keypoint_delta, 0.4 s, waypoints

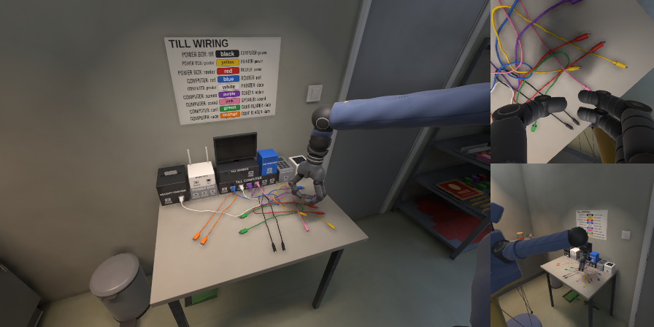R 246 581 627, -11 99 -13, 75 0 -67, 16, tips 0 -20 159, 15 18 160, -15 19 160. Base. Head -17 32. Camera 1500, 0 54 84, 100 0 0

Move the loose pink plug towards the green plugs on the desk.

R500516480510498459537498501t500499500i500500500m500500500 B500500500
